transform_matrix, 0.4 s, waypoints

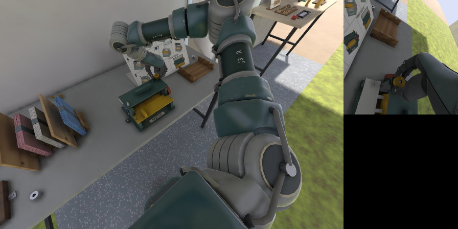R 528 -294 155, -1 0 -100, -26 -96 0, 19, tips 15 29 125, 24 62 126, 6 64 126, -10 41 56, -22 41 51. Base. Head -39 57. Camera 107 -46 547, 42 -35 -84, -63 -77 0
matrix: 0.965 -0.263 -0.006 0.528 -0.263 -0.965 0.003 -0.294 -0.006 -0.001 -1.000 0.155; gripper: 0.019; thumb: 0.015 0.029 0.125; index: 0.024 0.062 0.126; middle: 0.006 0.064 0.126; ring: -0.010 0.041 0.056; little: -0.022 0.041 0.051
base: 0.000 0.000 0.000
head: -0.685 0.989

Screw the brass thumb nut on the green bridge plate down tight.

matrix: 0.381 -0.925 -0.007 0.527 -0.925 -0.381 -0.005 -0.295 0.002 0.008 -1.000 0.154; gripper: 0.004; thumb: 0.016 0.047 0.119; index: 0.023 0.054 0.123; middle: 0.006 0.055 0.123; ring: -0.011 0.043 0.056; little: -0.022 0.042 0.051
